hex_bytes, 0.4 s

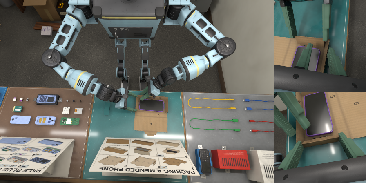R -16 903 295, 74 67 -5, -6 -1 -100, 80. L 30 891 335, -66 70 -28, 4 40 92, 34. Base. Camera 932, 0 93 38, 100 0 0

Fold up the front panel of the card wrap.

8008008008008008005CA81D80B7D4800800800B1A800800800
